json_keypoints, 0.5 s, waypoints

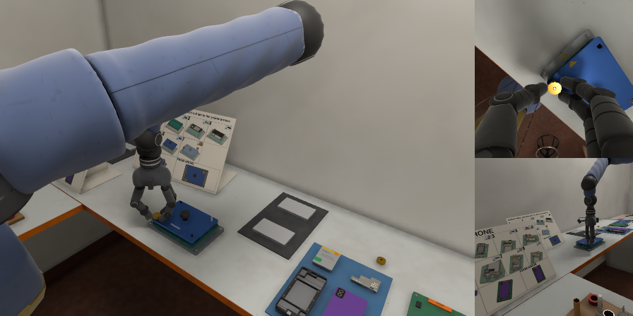R 577 -74 63, 0 0 -100, 53 -85 0, 20, tips 0 -23 176, 15 21 178, -15 19 178. Base. Camera -61 -608 695, 82 34 -47, 40 -91 4
{"arm": {"points": [576.4, -73.0, 183.2, 565.9, -56.5, 63.1, 587.2, -90.8, 63.3], "thumb": [0.0, -22.9, 176.3], "index": [15.2, 20.7, 177.9], "middle": [-15.2, 19.3, 178.4]}, "base": [0.0, 0.0, 0.000]}

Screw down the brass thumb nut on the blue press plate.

{"arm": {"points": [576.7, -73.0, 183.0, 571.7, -64.9, 63.0, 581.7, -82.2, 63.1], "thumb": [0.0, -10.9, 172.4], "index": [15.2, 10.0, 175.1], "middle": [-15.2, 7.6, 175.3]}}
